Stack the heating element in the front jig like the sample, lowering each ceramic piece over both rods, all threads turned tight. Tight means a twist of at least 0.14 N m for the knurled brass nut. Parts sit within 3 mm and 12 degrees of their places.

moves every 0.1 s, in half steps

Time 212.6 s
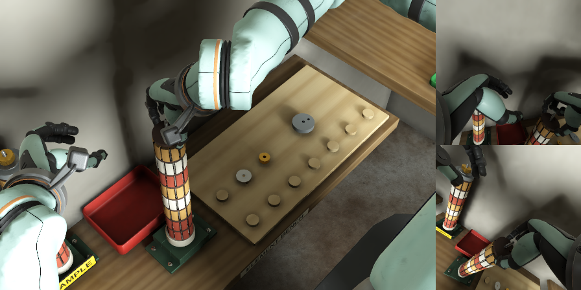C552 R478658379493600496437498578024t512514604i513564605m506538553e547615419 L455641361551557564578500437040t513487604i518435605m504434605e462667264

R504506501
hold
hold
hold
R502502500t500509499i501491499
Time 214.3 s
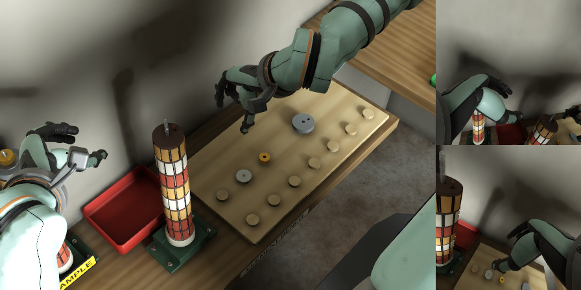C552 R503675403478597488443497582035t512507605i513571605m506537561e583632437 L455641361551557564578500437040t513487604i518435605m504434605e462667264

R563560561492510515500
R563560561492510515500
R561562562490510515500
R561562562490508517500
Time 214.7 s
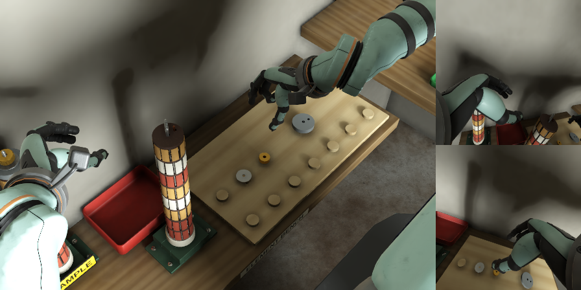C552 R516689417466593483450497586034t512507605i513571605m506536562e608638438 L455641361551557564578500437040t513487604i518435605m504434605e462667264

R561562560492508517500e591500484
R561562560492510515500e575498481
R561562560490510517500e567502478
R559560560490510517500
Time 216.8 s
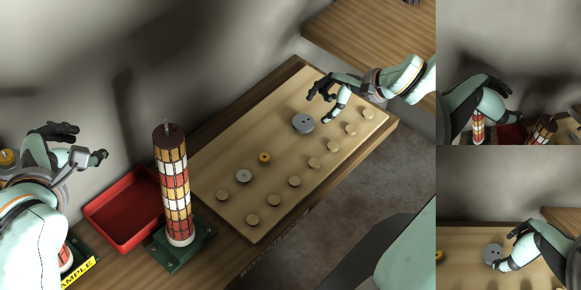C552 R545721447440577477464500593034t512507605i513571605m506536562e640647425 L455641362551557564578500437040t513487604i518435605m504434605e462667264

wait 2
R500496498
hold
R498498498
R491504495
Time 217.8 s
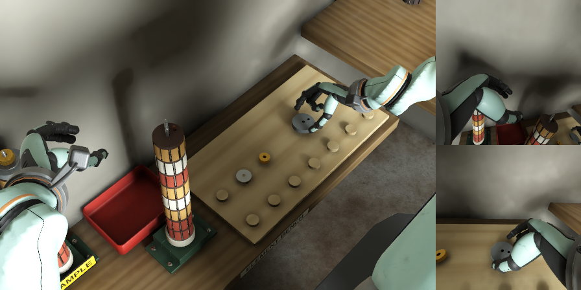C552 R539727445440576477464500593034t512507605i513571605m506536562e635652425 L455641362551557564578500437040t513487604i518435605m504434605e462667264

R499520496e491518493
R502508496
hold
R500498498
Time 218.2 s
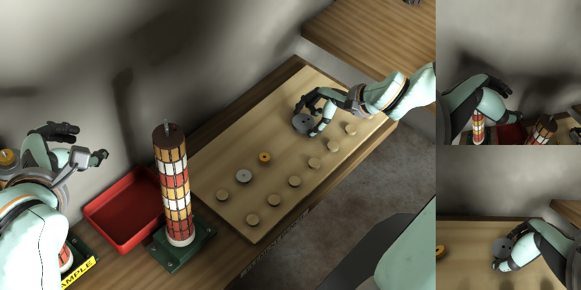C552 R539729445440576477464500593034t512507605i513571605m506536562e634655424 L455641362551557564578500437040t513487604i518435605m504434605e462667264

hold
Rt500502500i500498500
Rt500508500i500492500
Rt500501500i500499500
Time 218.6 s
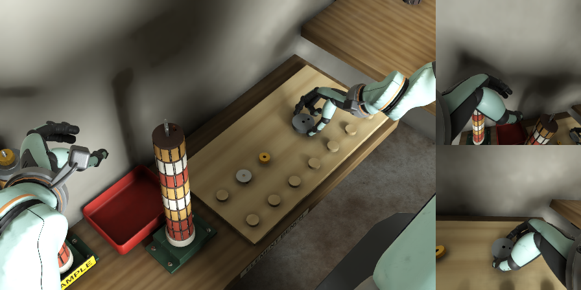C552 R539730445440577477464500593031t512509605i513569606m506536562e634655424 L455641362551557564578500437040t513487604i518435605m504434605e462667264

Rt501507500i501494500m500500499
Rt501513498i501488498m500500497
Rt501518497i501483497
R500492498m500500497
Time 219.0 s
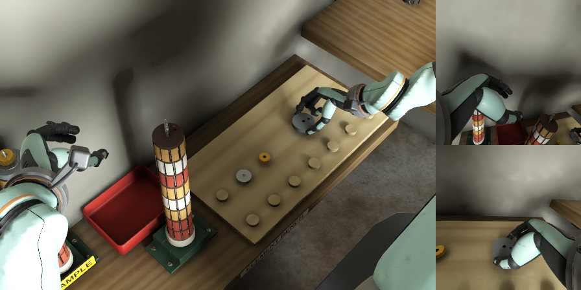C552 R539730445440577477464500593025t513513604i513565605m506536560e634655424 L455641362551557564578500437040t513487604i518435605m504434605e462667264

R500470498t501517497i502483497m500500497
R498446498
R488424484500498500500m500500497
R476408471500496500500
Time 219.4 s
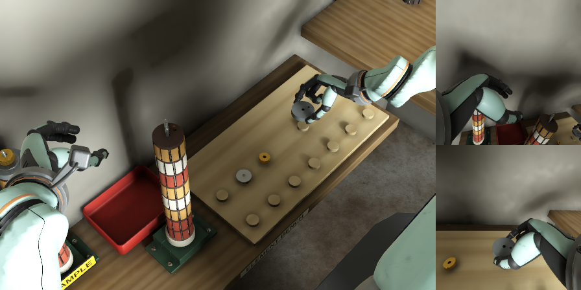C552 R537716443440577477464500593025t512513604i513565605m506536556e635647427 L455641362551557564578500437040t513487604i518435605m504434605e462667264

R463408457500494500500e484446528
R452416447500492502500m500500498e474458527
R449418443500492502500
R449418443500492500500
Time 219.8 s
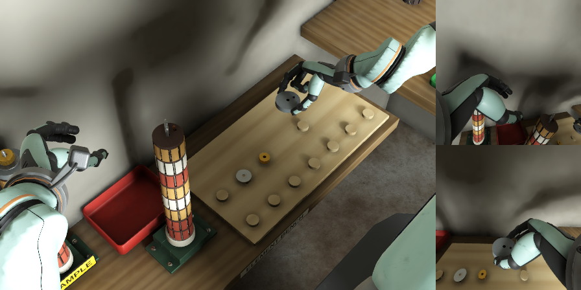C552 R527698432441576474459500591025t512513604i513565605m506536554e631638432 L455641362551557564578500437040t513487604i518435605m504434605e462667264

R449420443498492500500m500501499
R449420443498492500500
R449418443500492500500
R451420445500492502500e443480519
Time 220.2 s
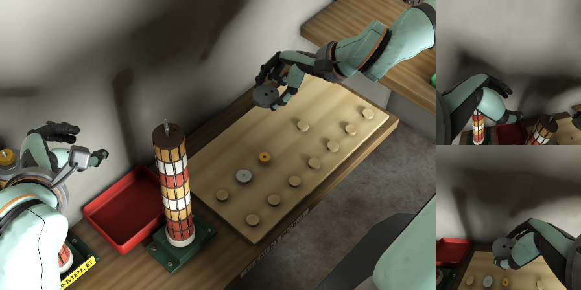C552 R515681419443577470454500589025t512513604i513565605m506537553e621634436 L455641362551557564578500437040t513487604i518435605m504434605e462667264

R451420445500492502500
R449418443500492500500
R449418443500492500500
R451420445500492502500
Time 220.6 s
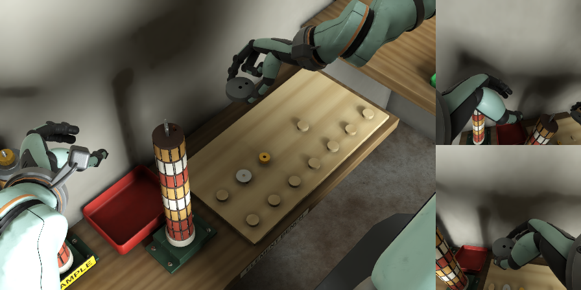C552 R503663407445576467449500586025t512513604i513565605m506537553e605630440 L455641362551557564578500437040t513487604i518435605m504434605e462667264

R451420443500492502500e421466504
R449420443500492500500
R447426441500492500500
R444436436498494502500
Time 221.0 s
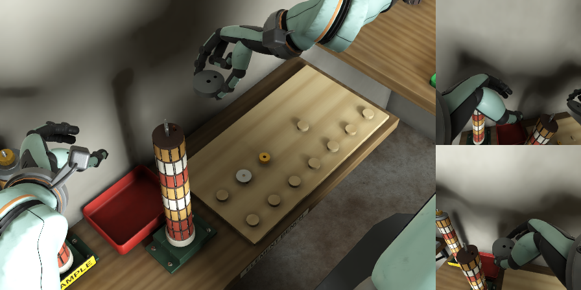C552 R491647394447576464444500583025t512513604i513565605m506537553e587622439 L455641362551557564578500437040t513487604i518435605m504434605e462667264

R438462432500496502500
R438488432500498500500
R454506448
R476514469
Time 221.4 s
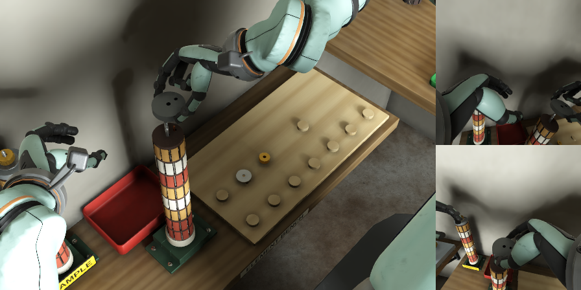C552 R480645382448577463443501582025t512513604i513565605m506537553e567620433 L455641361551557564578500437040t513487604i518435605m504434605e462667264

R492508487
hold
hold
R504498499
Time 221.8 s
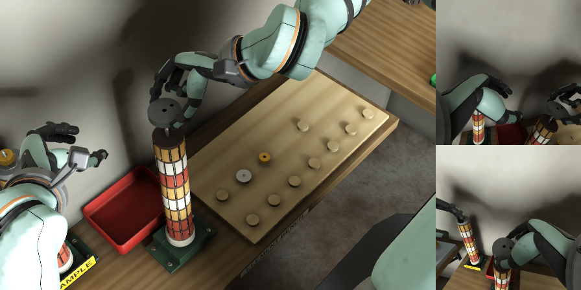C552 R479647380447576463443501582025t512513604i513565605m506537553e565621432 L455641361551557564578500437040t513487604i518435605m504434605e462667264

hold
hold
hold
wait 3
R504496501
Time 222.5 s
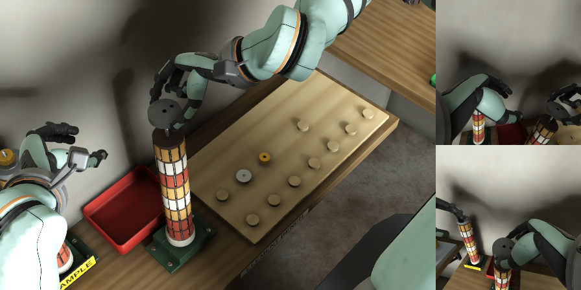C552 R479647380447576463443500582025t512513604i513565605m506537553e565622432 L455641361551557564578500437040t513487604i518435605m504434605e462667264

R506496503
hold
R504498501
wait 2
R502496498500498500500
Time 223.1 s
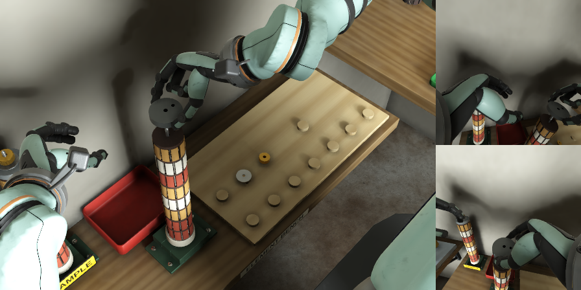C552 R479647380447576463443500582025t512513604i513565605m506537553e565622432 L455641361551557564578500437040t513487604i518435605m504434605e462667264

R502498498502492500500
R502500498502486500500
R502504498
R502508498500496500500
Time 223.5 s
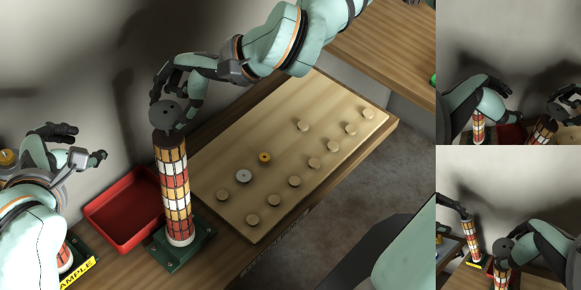C552 R479648380450577460437500578025t512513604i513565605m506537553e567623433 L455641361551557564578500437040t513487604i518435605m504434605e462667264

R502508498
R502508500e502500500
R504506501e502498500
R504500499e500502500
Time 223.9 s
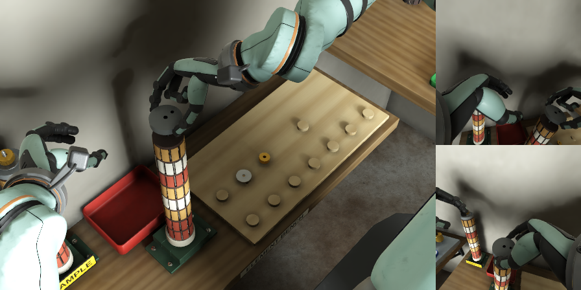C552 R479650380450577460437500577025t512513604i513565605m506537553e567623433 L455641361551557564578500437040t513487604i518435605m504434605e462667264

Rt503517497m500501499
hold
hold
R502502498
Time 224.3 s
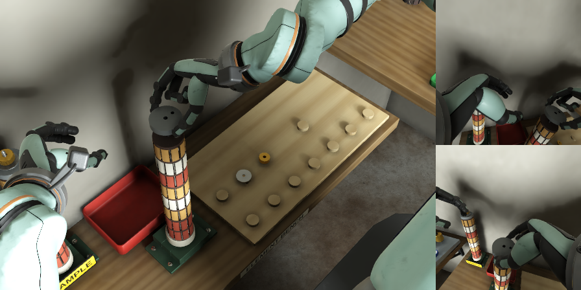C552 R479650380450577460437500577025t514513605i513565605m506538552e567623433 L455641361551557564578500437040t513487604i518435605m504434605e462667264

R502514498
R504520501
R504520501
R502516500
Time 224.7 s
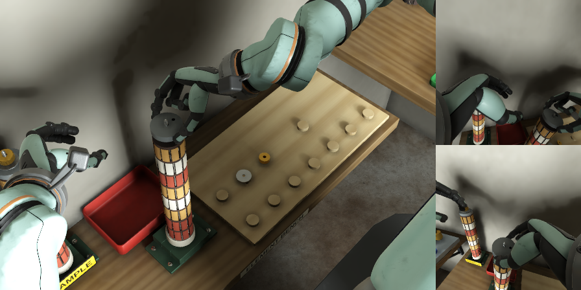C552 R479654380450577460437500577025t514513605i513565605m506538552e567627432 L455641361551557564578500437040t513487604i518435605m504434605e462667264

R502514498t500517497
R504508499
hold
hold
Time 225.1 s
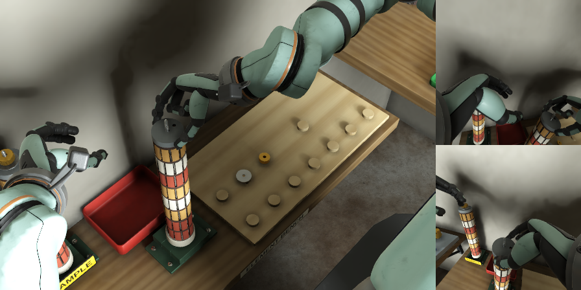C552 R479657380450577460437500577025t513513604i513565605m506538552e568629432 L455641361551557564578500437040t513487604i518435605m504434605e462667264

hold
Rt501515498i501486498
Rt500506500i500496501m500499502
Rt500494502i499511502m500499505
Rt500480500i500521499m500500506
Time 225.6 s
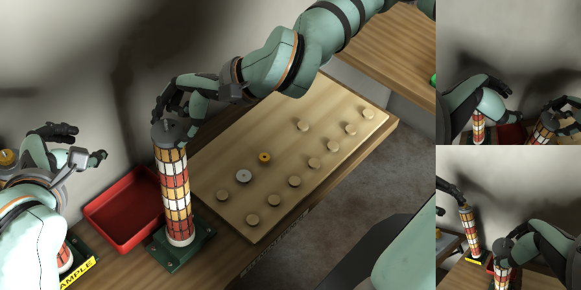C552 R479657380450577460437500577027t513513605i513568607m506537554e568629432 L455641361551557564578500437040t513487604i518435605m504434605e462667264

Rt500478499m500499508
Rt500482497i501513497
Ri500506498
hold
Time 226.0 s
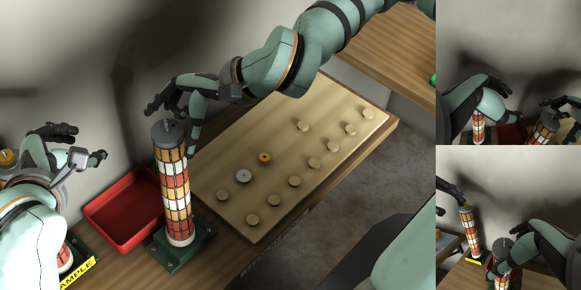C552 R479657380450577460437500577059t513490603i513588604m506536562e568629432 L455641361551557564578500437040t513487604i518435605m504434605e462667264

hold
R506498503i500499500
R520498515t500505501i500494501
R537498527t500509500i500489495
R546504536504492499500t500512495i500489491
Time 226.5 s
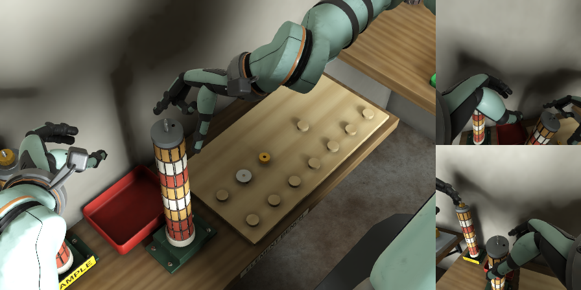C552 R483657383450577460437500578052t513494604i513580606m506536562e573629435 L455641361551557564578500437040t513487604i518435605m504434605e462667264

R545512538510484497500t500513488i500492488
R532520530514476498500t499512487i500492489
R518526520517472496500t500510491i500497494
R510528515517470496500t500504496i500497497
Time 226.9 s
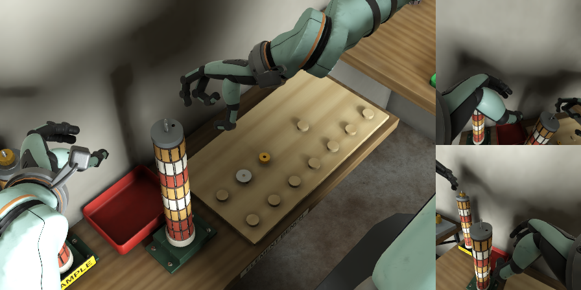C552 R490662390459582460425494565030t513510592i513568592m506536562e584628438 L455641362551557564578500437040t513487604i518435605m504434605e462667264

R506526513517468496500t500503498i500498499e518486504
R507526511517468496500t500503499i500496499
R509526511519470496500t500501500i500498500
R509528511519470496500t500503500i500497500
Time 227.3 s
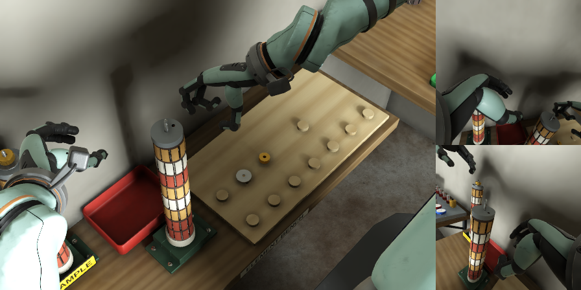C552 R491669393471588463411489544025t513513590i513565591m506536562e588626439 L455641361551557564578500437040t513487604i518435605m504434605e462667264

R509526511517470496500t500499500i500501500
R508528513517470496500t500499500
R509528511519468494500t500499500i500501500
R509530511519468494500
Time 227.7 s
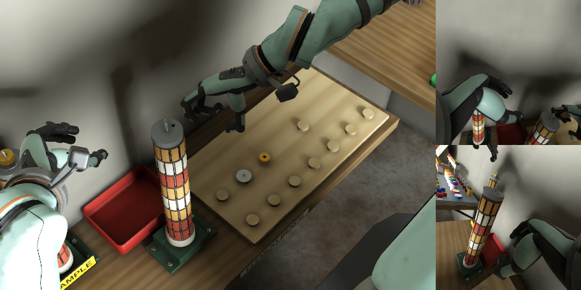C552 R493676396482594470403488520026t513513591i513566591m506536562e588623439 L455641362551557564578500437040t513487604i518435605m504434605e462667264

R508532513519470496500
R510536513519470496500
R512538514517468496500
R514542518517468496500
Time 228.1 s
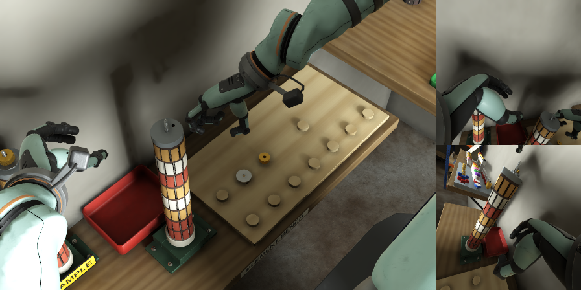C552 R495685399491597479401490495025t513513591i513566591m506536562e586620439 L455641361551557564578500437040t513487604i518435605m504434605e462667264

R514546520519470496500
R515556522519470496500
R519566525519470496500
R522576531517474496500
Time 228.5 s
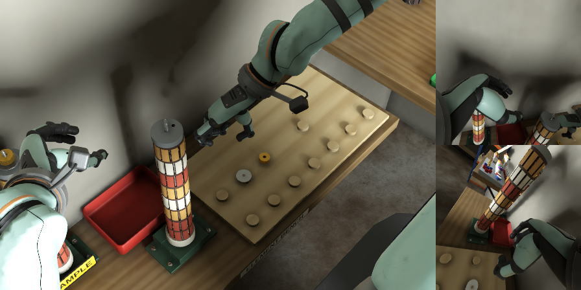C552 R499698405497600491404495471025t513513591i513566591m506536562e583621439 L455641361551557564578500437040t513487604i518435605m504434605e462667264

R524586535512478498500
R525588538508484499500
R524582535508488499500
R519562527506492499500
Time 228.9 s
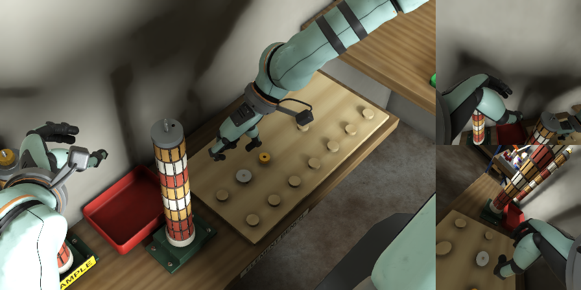C552 R503715412499600497409498459025t513513591i513566591m506536562e583633437 L455641361551557564578500437040t513487604i518435605m504434605e462667264

R514540516504494501500
R507516507
R502502500502500500500
R502498498
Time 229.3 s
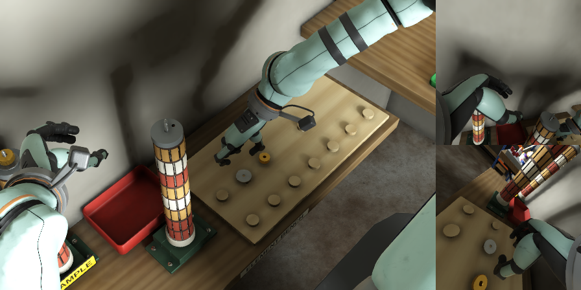C552 R505723416500600500410500456025t513513591i513566591m506536562e585638436 L455641361551557564578500437040t513487604i518435605m504434605e462667264

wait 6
R500496498
hold
R500496498
hold
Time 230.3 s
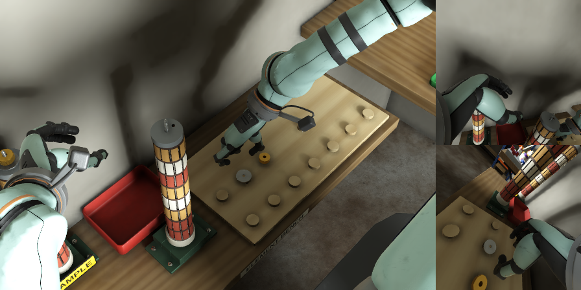C552 R505723416500600500410500456025t513513591i513566591m506536562e584638436 L455641362551557564578500437040t513487604i518435605m504434605e462667264

hold
R506508489e492500499
R510520481
R510528483
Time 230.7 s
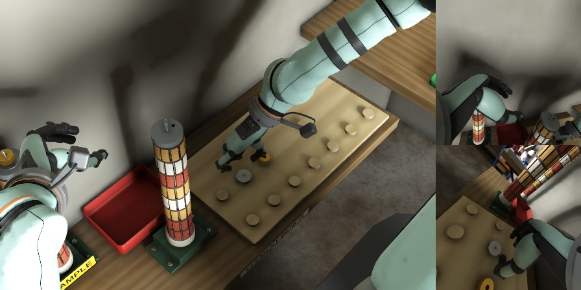C552 R506726414500600500410500456025t513513591i513566591m506536562e583638436 L455641361551557564578500437040t513487604i518435605m504434605e462667264

R508532487
R505528493
R502518496
R502508498
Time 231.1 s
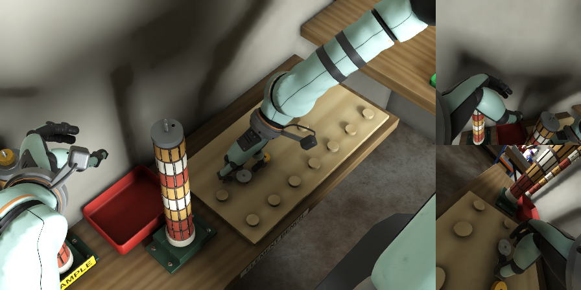C552 R506732412500600500410500456025t513513591i513566591m506536562e583643434 L455641362551557564578500437040t513487604i518435605m504434605e462667264

hold
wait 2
Rt501505500i501494500
Rt501511500i501489500
Rt501511500i501489500
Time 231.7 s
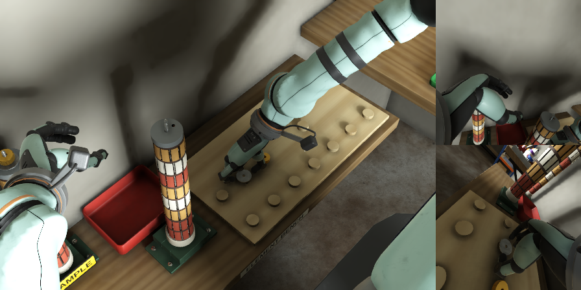C552 R507733412500600500410500456022t513515591i514563591m506536562e583643434 L455641361551557564578500437040t513487604i518435605m504434605e462667264

Rt501508500i501495500
Rt500499500i500500499
Rt500496499i501497498m500500499
R500496498m500500497
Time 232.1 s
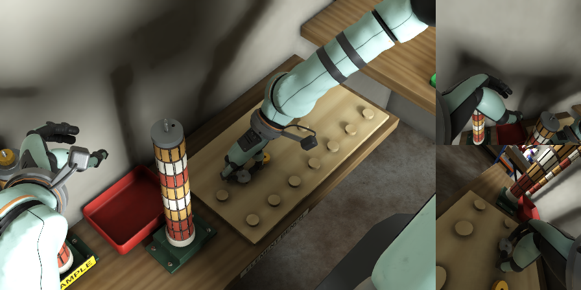C552 R507733412500600500410500456014t514520591i514557591m506536562e583643434 L455641361551557564578500437040t513487604i518435605m504434605e462667264

R500492498t500501499i501495499
R502488498m500500497
R502484498t500504499i500496500m500500497
R502476498t500503500i499501501m500500503
